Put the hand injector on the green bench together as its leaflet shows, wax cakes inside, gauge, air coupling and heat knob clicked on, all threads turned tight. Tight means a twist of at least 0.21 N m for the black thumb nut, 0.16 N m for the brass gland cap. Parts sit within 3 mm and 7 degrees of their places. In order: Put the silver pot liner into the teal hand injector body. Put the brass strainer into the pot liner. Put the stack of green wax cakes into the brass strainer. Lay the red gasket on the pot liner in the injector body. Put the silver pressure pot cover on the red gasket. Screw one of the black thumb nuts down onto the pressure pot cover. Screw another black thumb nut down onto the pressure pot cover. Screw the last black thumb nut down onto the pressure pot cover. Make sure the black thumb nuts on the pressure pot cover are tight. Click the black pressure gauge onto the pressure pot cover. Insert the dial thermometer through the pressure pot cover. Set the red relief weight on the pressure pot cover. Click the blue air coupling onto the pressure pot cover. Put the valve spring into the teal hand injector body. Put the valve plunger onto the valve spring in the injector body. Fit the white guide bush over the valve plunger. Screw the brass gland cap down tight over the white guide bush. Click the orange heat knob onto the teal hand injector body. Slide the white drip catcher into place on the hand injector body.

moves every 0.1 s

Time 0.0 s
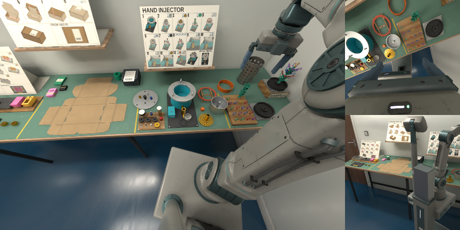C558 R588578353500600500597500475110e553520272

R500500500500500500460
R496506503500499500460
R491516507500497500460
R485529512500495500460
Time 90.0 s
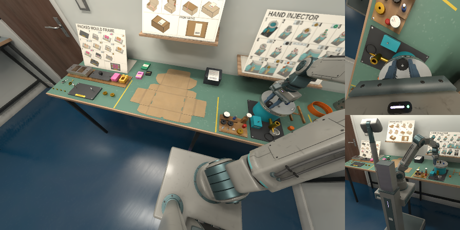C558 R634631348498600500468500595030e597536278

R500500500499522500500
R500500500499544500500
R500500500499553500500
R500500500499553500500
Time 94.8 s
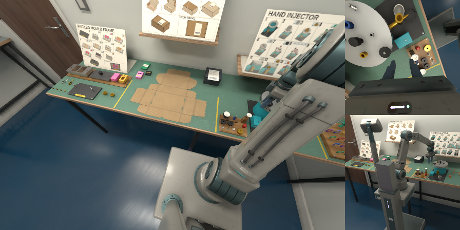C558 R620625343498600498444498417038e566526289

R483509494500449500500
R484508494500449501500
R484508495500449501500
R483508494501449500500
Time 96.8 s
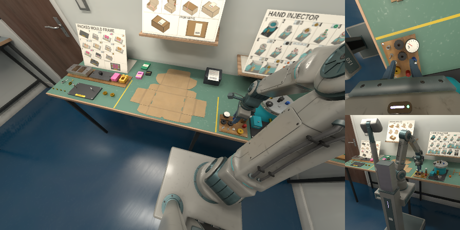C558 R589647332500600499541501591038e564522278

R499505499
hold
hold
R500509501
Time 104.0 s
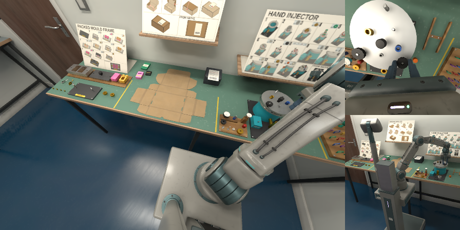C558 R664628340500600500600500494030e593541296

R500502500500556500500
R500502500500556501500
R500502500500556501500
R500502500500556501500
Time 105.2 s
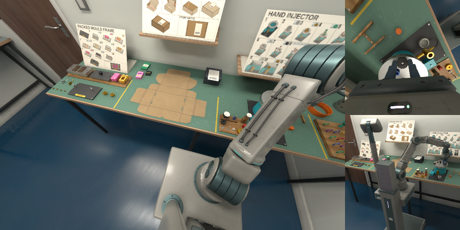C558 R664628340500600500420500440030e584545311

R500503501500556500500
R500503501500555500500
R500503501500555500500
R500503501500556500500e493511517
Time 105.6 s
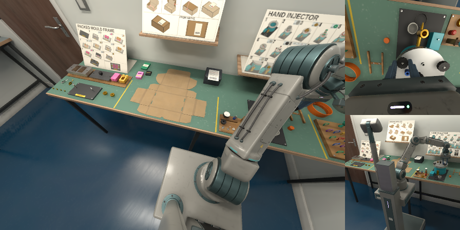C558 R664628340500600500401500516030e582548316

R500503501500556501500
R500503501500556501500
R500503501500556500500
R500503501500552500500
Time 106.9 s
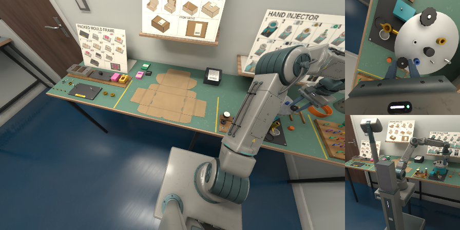C558 R663628340500600500471500596030e578554324

R500500500500500500507
R500500500500498500500
R500501500500482500500
R500503500500460500500
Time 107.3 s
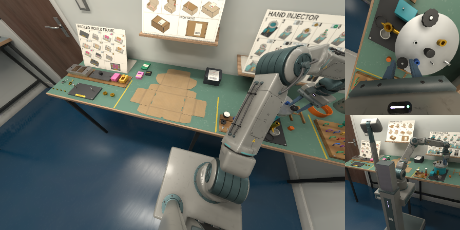C558 R664628340500600500461500592037e578554323

R500503500500448500500
R500501501500445500500
R500500500500444500500
R500500500500444500500
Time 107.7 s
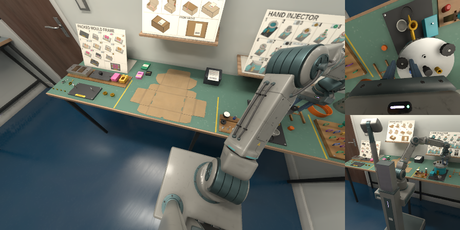C558 R664629340500600500407500537037e581549318

R500500500500444500500
R500499500501444500500
R500500500501445500500
R500500500500445499500
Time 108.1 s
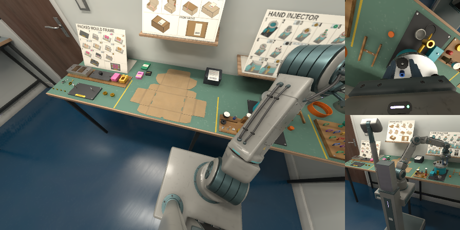C558 R664629340500600500410500457037e584546312

R500500500500444499500
R500500500500444500500
R500500499500445500500
R500500500500445500500
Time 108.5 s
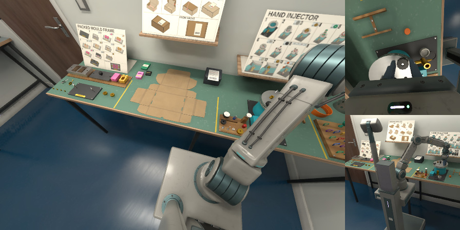C558 R664629340500600500470500405037e587543306

R499500500500445500500
R500501500500444500500
R500501500500444500500
R500500500500445500500
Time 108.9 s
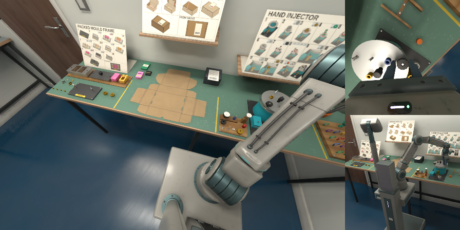C558 R663630340500600500550500413037e590542301

R500499500500445500500
R500500500500444500500
R500500500500444500500
R500500500500445500500
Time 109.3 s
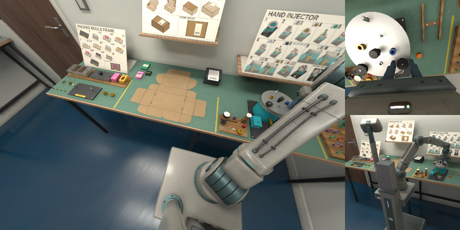C558 R663630340500600500597500477037e594541296

R500500500501445499500
R500501500501445499500
R500500499500444500500
R500500500499444500500e506501493
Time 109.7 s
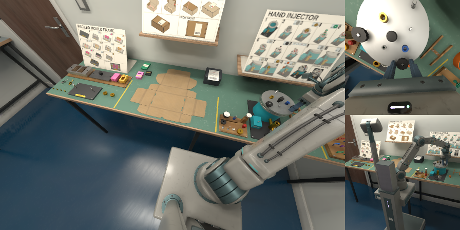C558 R663630340500600500583500555037e597541291

R500500500500445500500
R499501500500445500500
R500501499500444499500
R500500500500444499500
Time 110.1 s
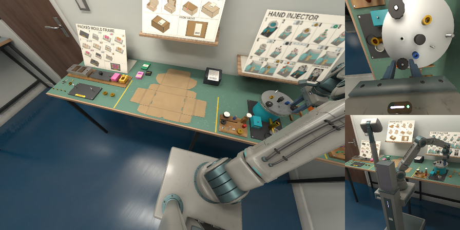C558 R663630340500600500516500599037e600541288

R500500500500445500500
R500500500500446500500
R500500500500463500500
R500500500500485500500
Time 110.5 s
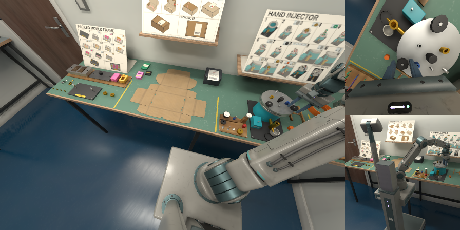C558 R663630340500600500447500585037e603542284

hold
R500500500500500500486
hold
hold
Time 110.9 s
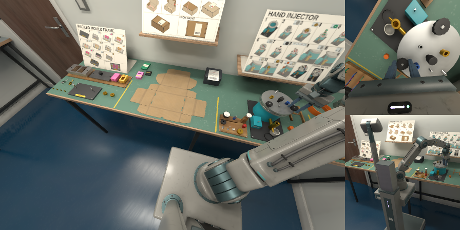C558 R663630340500600500445500583031e603542284

hold
hold
R500500500500500500491
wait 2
R500500500500523500500
R500500500500546500500
R500500500500555500500
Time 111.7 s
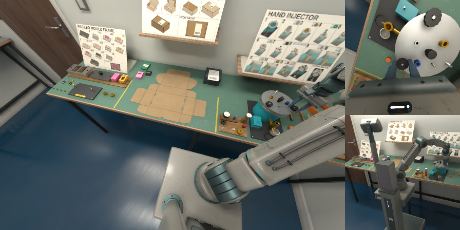C558 R664630340500600500475500597031e602542285

R500500500501555500500
R500500500501555500500
R500500500500556500500
R500500500500556500500
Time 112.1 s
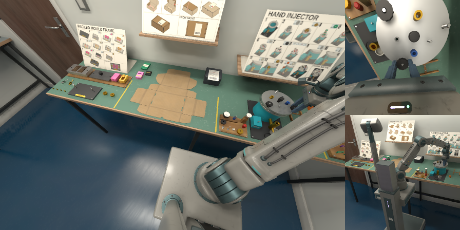C558 R664630340500600499553500585031e598541290

R500500501501555500500
R500500501501555500500
R500500501500556500500
R500500501500556500500
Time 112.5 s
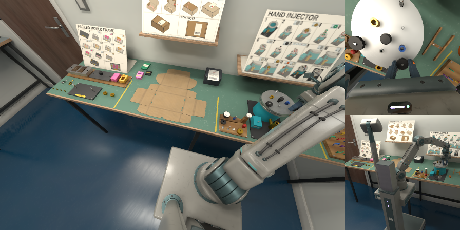C558 R664630340500600500598500519031e595541294

R500500501501556500500
R500500501500555500500
R500500501500555501500
R500500501501556501500
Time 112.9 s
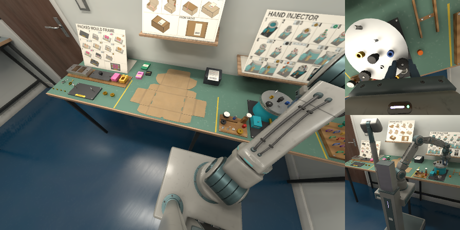C558 R663630340500600499581500441031e592541299

R500501501500556500500
R500501501500555500500
R500501501501555500500
R500501501501556500500e492505514
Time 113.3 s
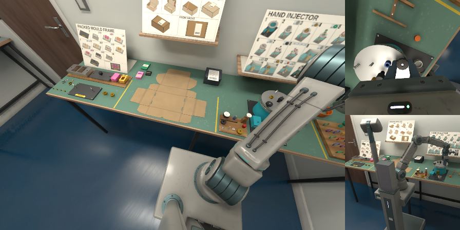C558 R663630340500600500512500401031e589542304

R500501501500556500500
R500501501500555500500
R500501500501555500500
R500501500501556500500
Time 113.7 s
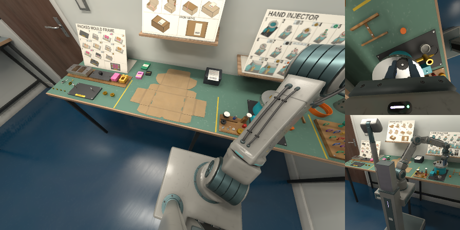C558 R663630340500600500436500423031e585545309

R500501500500556500500
R500501500500556500500
R500501500500556500500
R500501500500555500500
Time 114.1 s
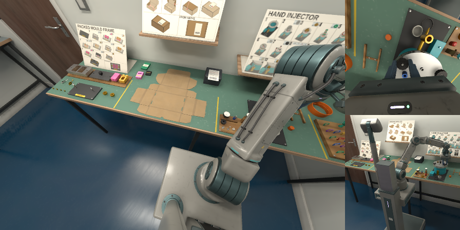C558 R664630340500600499400500495031e582548315

R500501500500555500500
R500502500500556500500
R500502500500556500500e493512516
R499502500500555501500
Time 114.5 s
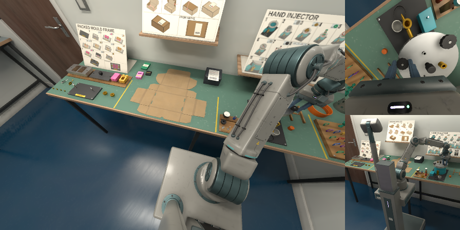C558 R664630340500600500428500570031e580552321

R499502500500552500500
R499502501500533500500
hold
R499502500501502501500
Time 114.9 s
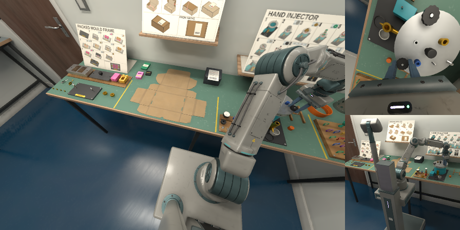C558 R664630340500600499470501595031e578555324

hold
hold
R500502500500499500510
R499502500500499500507
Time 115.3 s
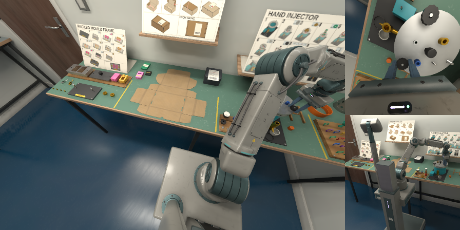C558 R664630340500600500471500596033e578555324

hold
R500500500
R501499500500496500500
R500500500500477500500
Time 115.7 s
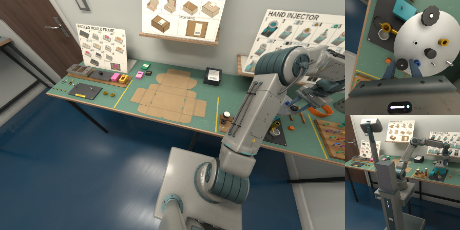C558 R663630340500600500468500595038e578555324

R500500500500457500500
R500499499500446500500
R500499500500444500500
R500500500500444500500
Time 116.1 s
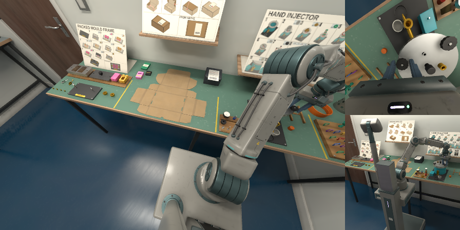C558 R663630340500600500414500551038e581550319

R500500500500444500500
R500500500500445500500
R500499500501445500500e505493489
R500499500501444500500
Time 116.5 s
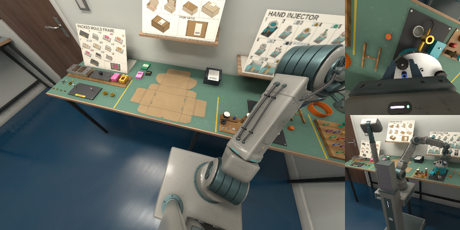C558 R664630340500600500404500472038e583547313

R500500500500444500500
R500500499500444499500
R500500499500444500500
R500499500500445500500
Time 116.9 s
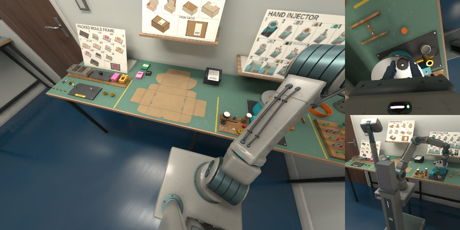C558 R663630340500600500456500410038e586544308

R500500500500445500500
R500500500500444500500
R500499500500444499500
R500499500500445499500
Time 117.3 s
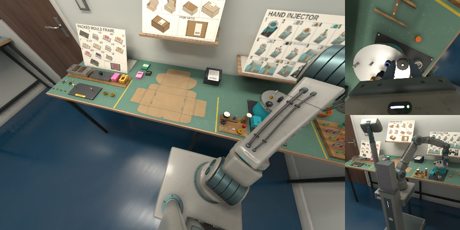C558 R664630340500600500536500407038e589542303

R499500500500445500500
R500500500500444500500
R501500500500444500500
R500500500500444500500
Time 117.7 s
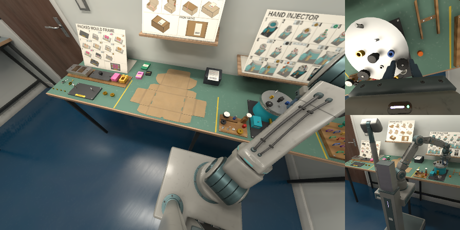C558 R663630340500600500593500463038e593541298

R500500500500445500500
R500500499500445499500
R500500499500444499500
R500500500500444500500
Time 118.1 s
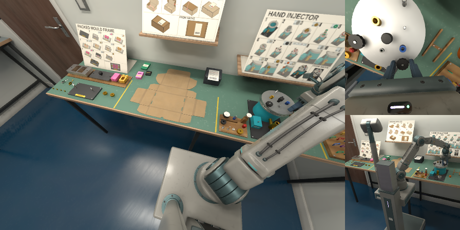C558 R663631340500600500590500543038e596541293

R500499500500444500500
R500500500500445500500
R500500500500445500500
R500500500500444500500
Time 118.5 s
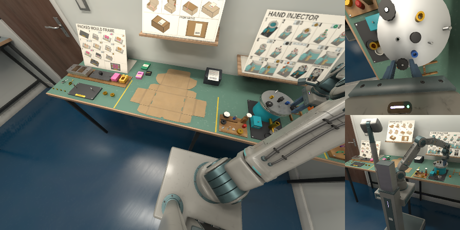C558 R664630340500600500531500595038e600541288

R500500500500444499500
R500500499500445499500
R500500500500448500500
R500500500500467500500
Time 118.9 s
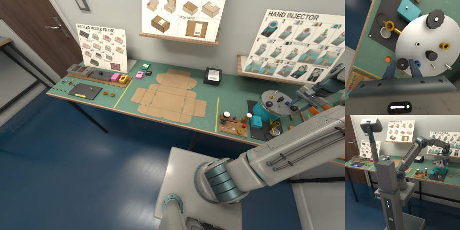C558 R664631340500600500453500588038e603542284

R500499500500488500500
hold
R500500500500500500485
hold
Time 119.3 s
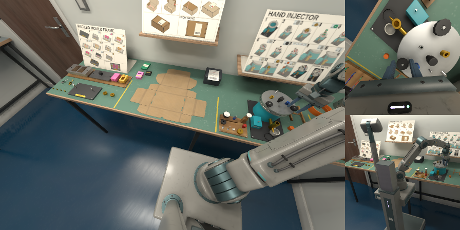C558 R664630340500600500443501582030e603542283

hold
hold
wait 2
R500500500501523501500
R500500500501546501500
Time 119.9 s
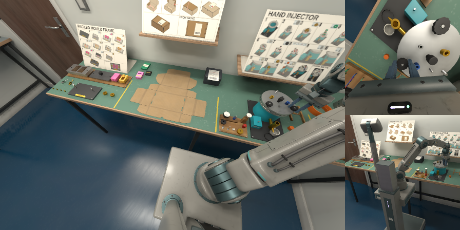C558 R664630340500600500454500589029e603542284

R500500500500555500500
R500500500500555500500
R499500500500556500500
R499500500500556500500
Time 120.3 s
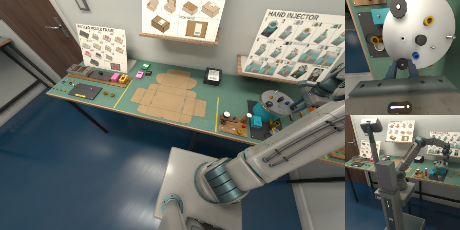C558 R664630340500600500533500594029e599541288

R500501500500556500500
R500501500500556501500
R500501501500556501500
R500501501500555500500
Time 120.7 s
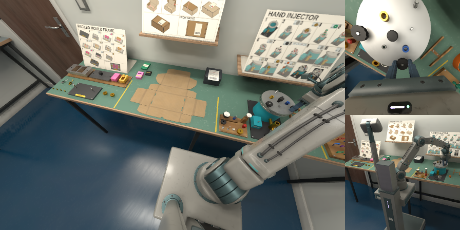C558 R664630340500600500592500540029e596541293

R500501501500555500500
R500501501500556501500
R500501501500556501500
R500501501500556501500e491502514
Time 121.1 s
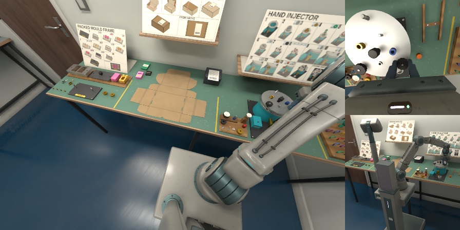C558 R664630340500600500592500460029e593541297

R500501501500556500500
R500501501500555500500
R500501501501555500500
R500501501501556500500
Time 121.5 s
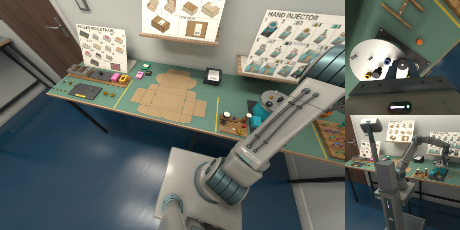C558 R663631340500600499533499406029e589542303

R500501501501556501500
R500501501501556501500
R500501501500556500500
R500501500500556500500
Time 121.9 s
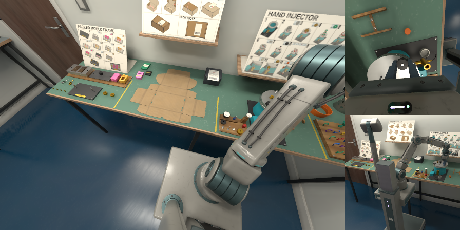C558 R663631340500600500453500412029e586544308

R500502500500555500500
R500502500500555500500
R500502500500556500500
R500502500500556501500
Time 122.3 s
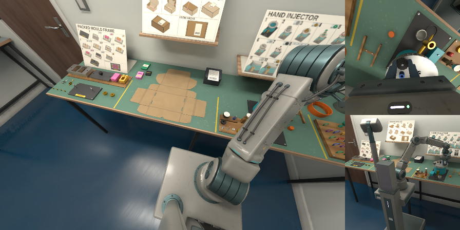C558 R664631340500600500403500474029e583547313

R500502500500556501500e493511516
R500502500500556501500
R500502500500556501500
R499502500500555501500
